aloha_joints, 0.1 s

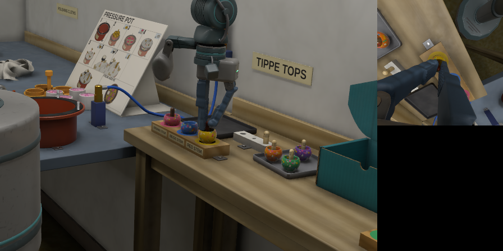R joints 21 41 106 0 33 -43, 528 -187 65, -1 1 -100, -37 93 1, 6. Torso joints 255. Camera -554 -955 442, 77 58 -28, 61 -79 5
[0.361, 0.720, 1.857, 0.003, 0.572, -0.748, 0.07, 0.255]

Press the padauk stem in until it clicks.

[0.362, 0.723, 1.858, 0.004, 0.568, -0.749, 0.04, 0.255]
